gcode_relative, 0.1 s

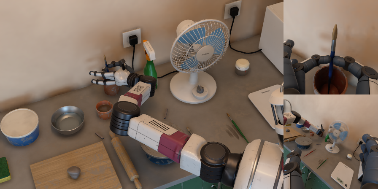R 352 -64 411, 25 96 -7, 90 -21 37, 126, tips 0 -75 145, 23 74 147, 0 74 147, -23 74 147. L 494 840 135, 29 95 -10, 96 -29 0, 2, tips 0 14 128, 23 -82 143, 0 -7 131, -23 -82 143. Camera -763 87 1469, 63 29 -72, 39 -92 -3

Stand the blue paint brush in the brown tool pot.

T2 G91 G1 X-0.4 Y-0.3 Z-1.0 A0.0 B0.0 C0.0 S0.0
